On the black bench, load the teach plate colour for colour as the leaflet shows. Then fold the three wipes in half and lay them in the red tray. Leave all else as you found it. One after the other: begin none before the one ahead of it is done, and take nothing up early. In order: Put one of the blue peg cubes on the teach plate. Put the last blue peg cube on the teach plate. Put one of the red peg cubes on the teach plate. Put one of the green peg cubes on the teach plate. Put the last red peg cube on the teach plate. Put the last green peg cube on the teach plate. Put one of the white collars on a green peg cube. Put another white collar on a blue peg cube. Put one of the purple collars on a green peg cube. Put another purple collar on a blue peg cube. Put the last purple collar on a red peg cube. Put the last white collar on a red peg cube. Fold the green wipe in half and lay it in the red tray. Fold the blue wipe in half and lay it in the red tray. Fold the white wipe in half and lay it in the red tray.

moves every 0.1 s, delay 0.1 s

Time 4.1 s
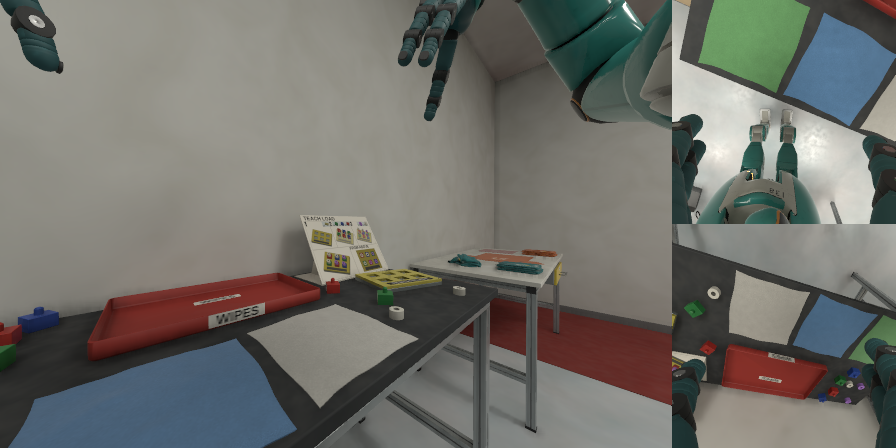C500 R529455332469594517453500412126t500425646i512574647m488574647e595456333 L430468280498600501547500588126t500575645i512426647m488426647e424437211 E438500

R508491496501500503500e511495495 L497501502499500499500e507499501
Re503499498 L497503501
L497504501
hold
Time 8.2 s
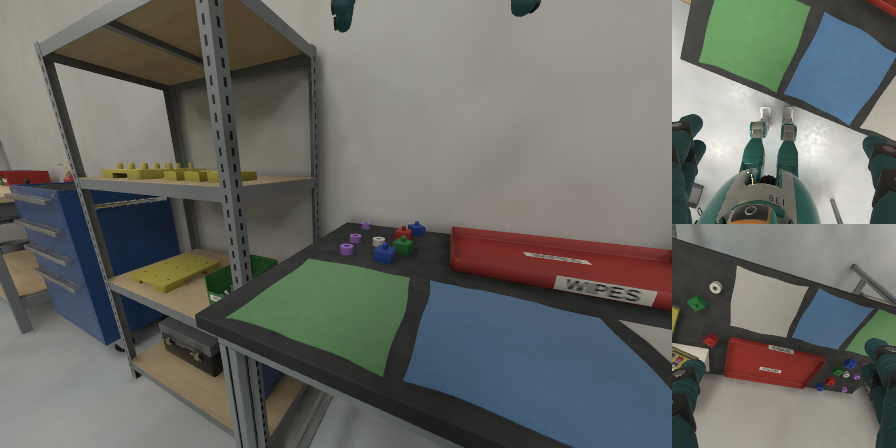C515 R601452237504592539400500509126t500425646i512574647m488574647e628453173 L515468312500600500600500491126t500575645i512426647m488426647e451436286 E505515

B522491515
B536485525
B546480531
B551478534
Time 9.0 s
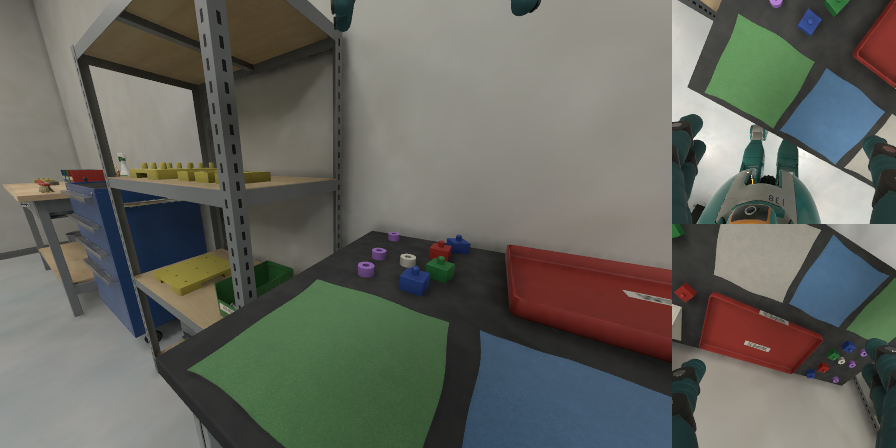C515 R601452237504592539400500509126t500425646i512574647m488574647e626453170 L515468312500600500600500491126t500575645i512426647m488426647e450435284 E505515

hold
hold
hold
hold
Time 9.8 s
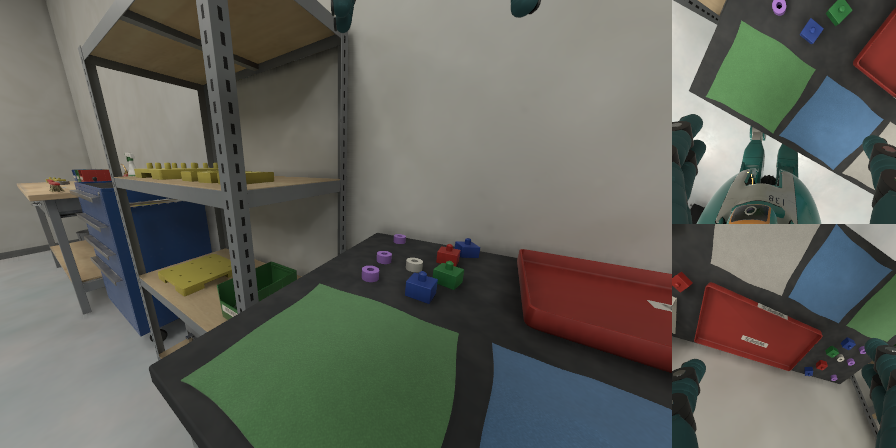C515 R601452237504592539400500509126t500425646i512574647m488574647e628453173 L515469312500600500600500491126t500575645i512426647m488426647e451436286 E505515

hold
hold
Rt500506500i500494500m500494500 L497502500500497500500t500493500i500507500m500507500
Rt500512500i500488500m500488500 L493504499500492500500t500488500i500512500m500512500e490496500
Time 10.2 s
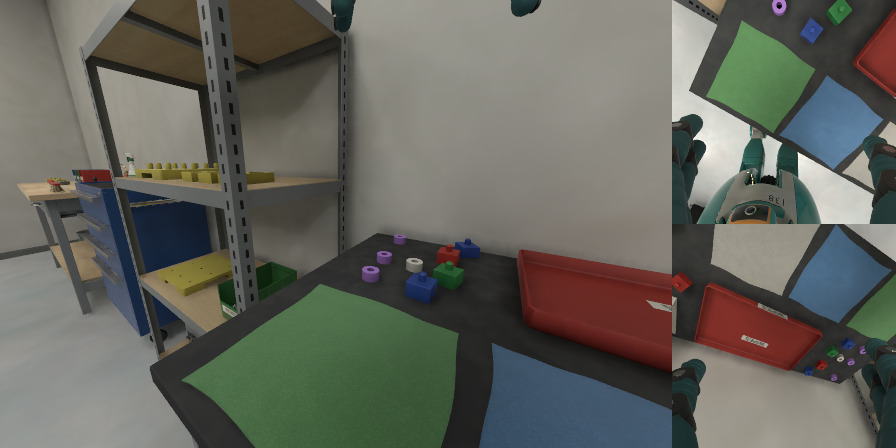C515 R601452237504592539400500509126t500425646i512573647m488573647e628453173 L515469312500600500600500492126t500575646i512426647m488426647e451436286 E505515

Rt500511500i500489500m500489500 L489507498500488500500t500489500i500511500m500511500e484493499
Rt500509499i500490499m500490499 L486509498500485500500t500491500i500511500m500511500e481496500
Rt500507500i500489500m500489500 L485511498500484500500t500493500i500511500m500511500
Rt500506500i500489500m500489500 L485511498500484500500t500494500i500511500m500511500
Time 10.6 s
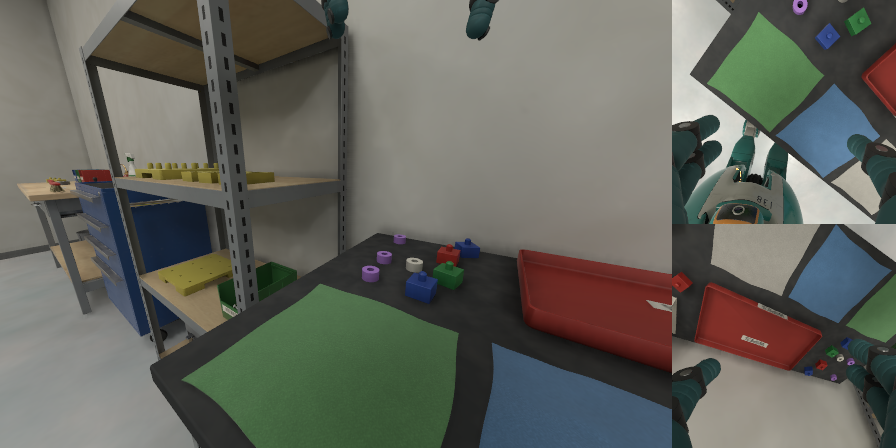C515 R601452237504592539400500509102t500439646i512559647m488559647e628453174 L510472311499600500599500511103t500561646i512441647m488441647e444434286 E505515

Rt500506500i500488500m500488500 L485511498499484500500t500494500i500511500m500511500
Rt500507500i500490500m500490500 L485510498499483500500t500494500i500510500m500510500
Rt500507500i500496500m500496500 L485510498500483500500t500493500i500504500m500504500
Rt500508500i500497500m500497500 L484510497500484500500t500492500i500504500m500504500
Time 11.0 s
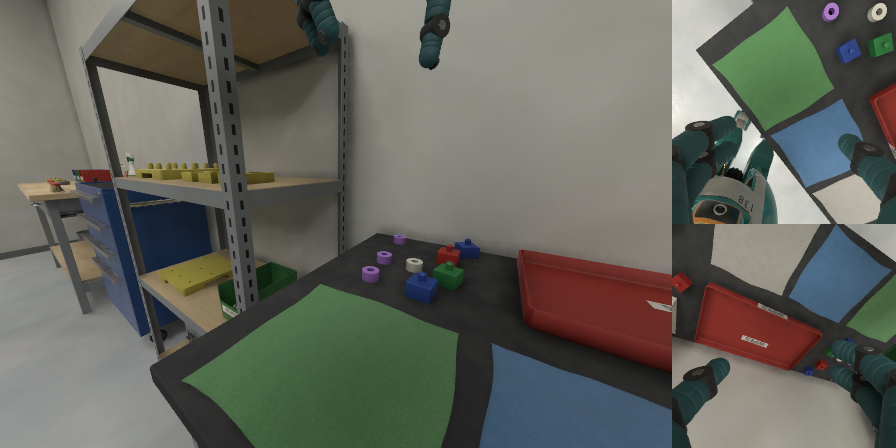C515 R601452237504592539400500509083t500446646i512546647m488546647e628453173 L504476310500600500594500533084t500554646i512453647m488453647e436435287 E505515

Rt500503500i500499500m500499500 L485510497500484500500t500497500i500501500m500501500
Rt500503500i500493500m500493500 L485510498500484500500t500497500i500506500m500506500
Rt500501500i500498500m500498500 L485510498500484500500t500499500i500501500m500501500
Rt500504500 L485510498499484500500t500496500
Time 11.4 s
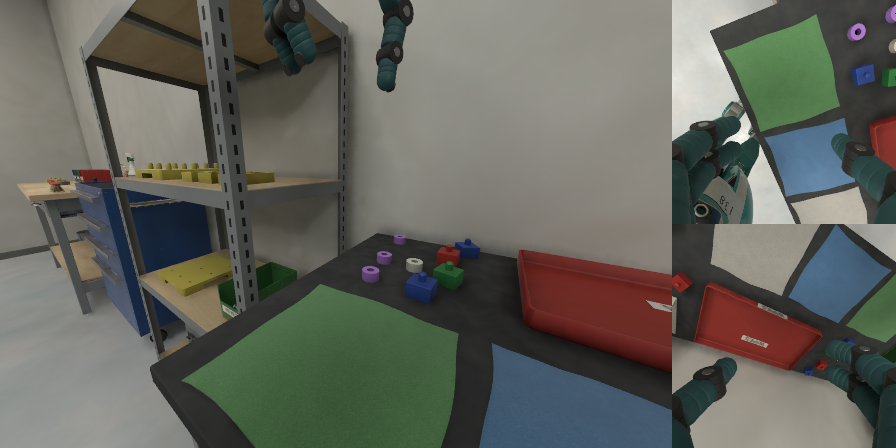C515 R601452237504592539400500509072t500452646i512542647m488542647e628453173 L497481309500600500582500558073t500548646i512458647m488458647e428435287 E505515

Rt500508499i500496499m500496499 L485510498499484500500t500495499i500503499m500503499
Rt500502500i500501500m500501500 L485511498500483500500t500488499i500510499m500510499
Ri500502500m500502500 L485510498500483500500t500499500i500501500m500501500
Rt500498500 L485510498500484500500t500502500i500496500m500496500
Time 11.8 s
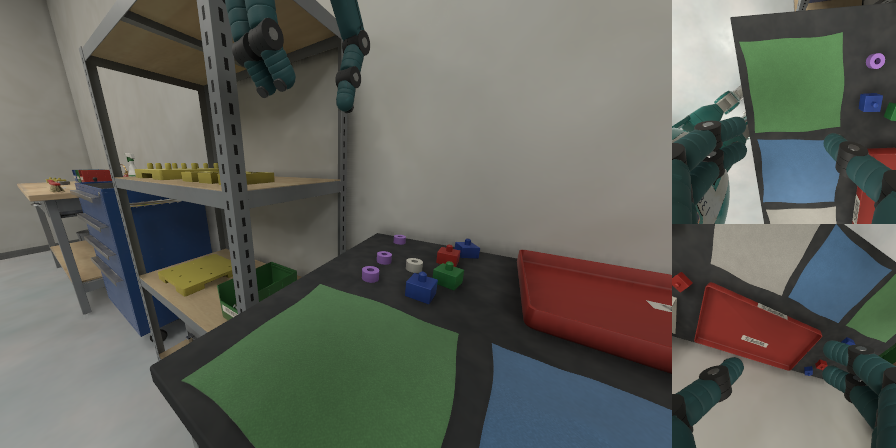C515 R601452237504592539400500509066t500457646i512541647m488541647e628453173 L490486308500600500564500577060t500540645i512463646m488463646e421436286 E505515

L485510497500484500500
L485510498500484500500
L485510498499484500500
L485511498499484500500
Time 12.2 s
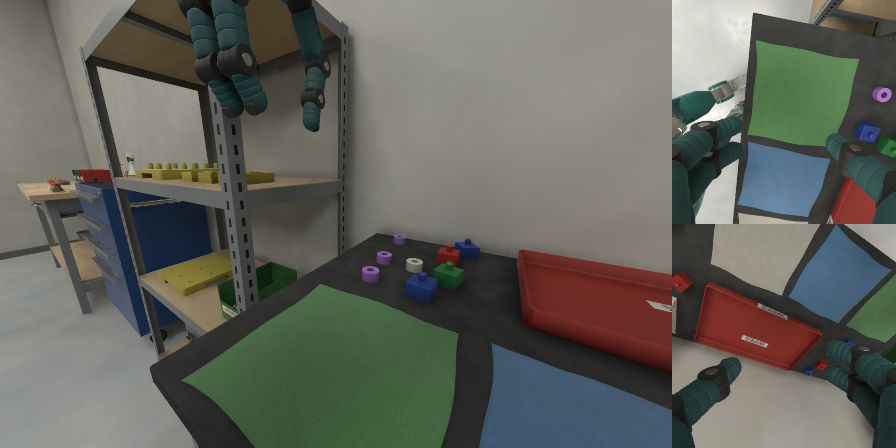C515 R601452237504592539400500509070t500456645i512543647m488543647e628453173 L484490307500600500544500590069t500544645i512458646m488458646e414437284 E505515

L485510498500484500500
L485510498500484500500
L485510497500484500500
L485510498500484501500
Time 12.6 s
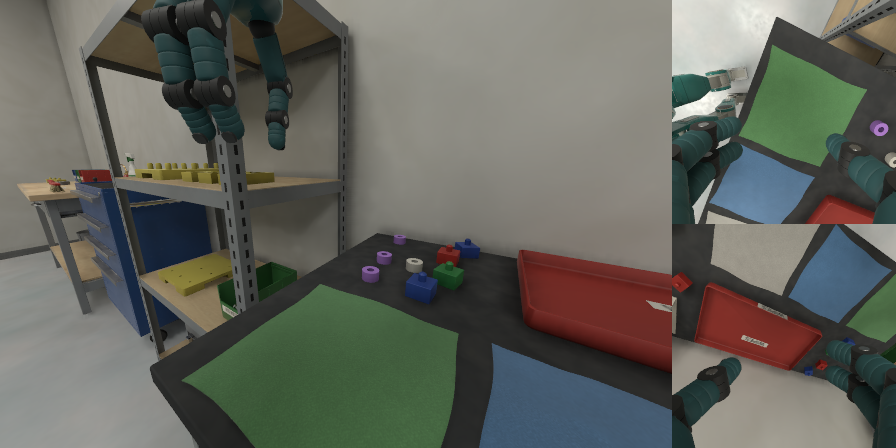C515 R601452237504592539400500509070t500456645i512543647m488543647e628453173 L477495306500600500520500598069t500544645i512458646m488458646e407438282 E505515

L485510498500483501500
L485510498500483500500
L485510498500484500500
L485510498500484500500
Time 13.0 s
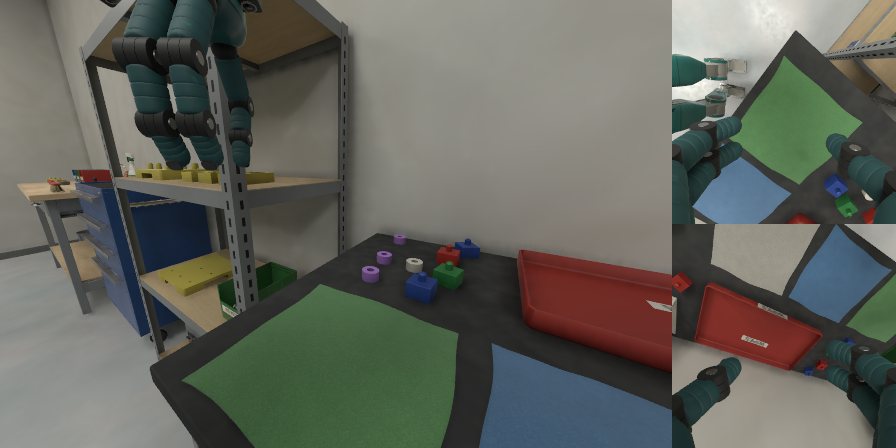C515 R601452237504592539400500509070t500456645i512543647m488543647e628453173 L470499305500600500495500600069t500544645i512458646m488458646e401439280 E505515

L485510498500484500500
L485510497500484500500
L485511497499484500500
L485510498499483500500
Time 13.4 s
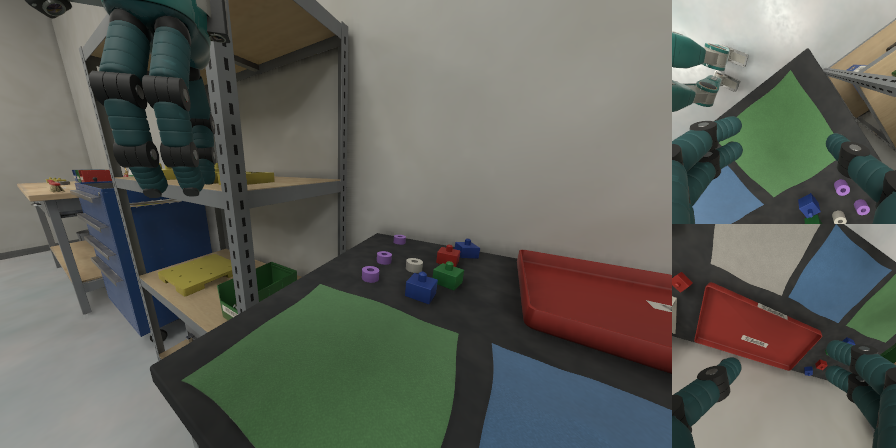C515 R601452237504592539400500509070t500456645i512543647m488543647e628453173 L464503304500600501473499596069t500544645i512458646m488458646e395440277 E505515

L485510498500483500500
L485510498500484500500
L487509498500486500500
L488508498500487500500
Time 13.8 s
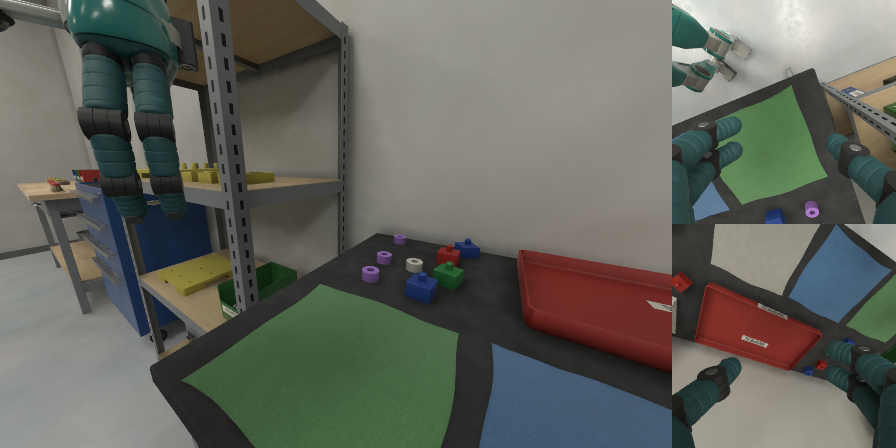C515 R601452237504592539400500509070t500456645i512543647m488543647e628453173 L458508303500600500450500586069t500544645i512458646m488458646e390442274 E505515

L490507499500490500500
L493505499500493500500
L497502499500496500500
hold
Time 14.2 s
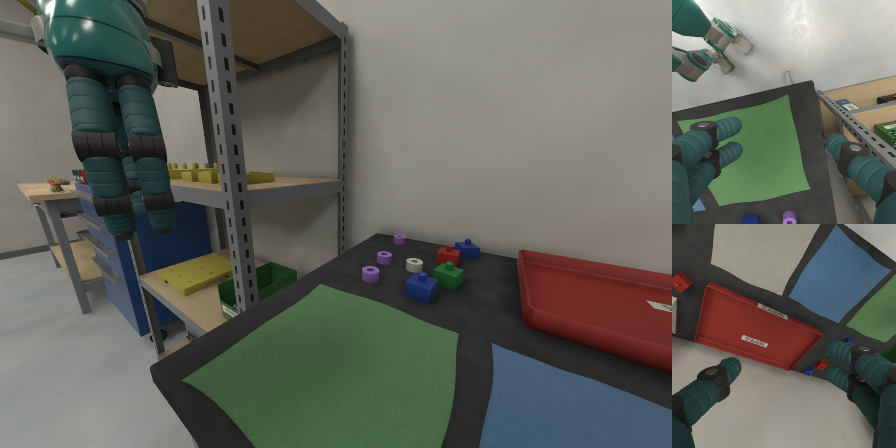C515 R601452237504592539400500509070t500456645i512543647m488543647e628453173 L453511302500600500436500577069t500544645i512458646m488458646e386443271 E505515

hold
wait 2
R501501500500501501500
R502501501
R503502501500502502500e501504500
